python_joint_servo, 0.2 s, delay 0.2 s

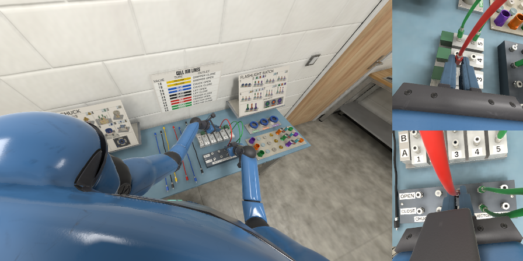R joints -16 6 92 18 -66 -32, 552 -16 952, 42 42 -81, 71 -71 0, 11. L joints 1 24 58 48 -55 111, 683 87 948, 51 -60 -62, -76 -65 1, 12. Torso joints 818. Base. Head 22 55. Camera 96 27 1733, 53 21 -82, 37 -93 0
right.servo_j([-0.275, 0.104, 1.604, 0.318, -1.159, -0.555])
right.gripper.move(0.011)
left.servo_j([0.011, 0.418, 1.019, 0.838, -0.955, 1.936])
left.gripper.move(0.012)
torso.move(0.818)
base.move(0.000, 0.000, 0.000)
head.move(0.383, 0.959)

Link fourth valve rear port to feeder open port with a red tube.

right.servo_j([-0.280, 0.109, 1.567, 0.325, -1.122, -0.570])
right.gripper.move(0.000)
left.servo_j([-0.030, 0.486, 0.874, 0.878, -0.867, 1.899])
left.gripper.move(0.000)
head.move(0.382, 0.959)
